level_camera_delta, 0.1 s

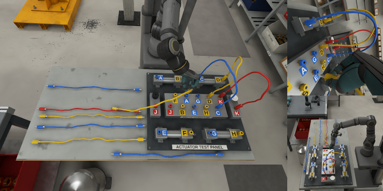R 225 506 282, 8 88 -47, 100 -7 3, 1, tips 13 30 104, 13 50 105, 6 37 53. Base. Camera 1482, 5 89 44, 100 -5 0

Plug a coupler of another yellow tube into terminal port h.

R543506488490469498499t503525489i505475487m500499501 B500500500
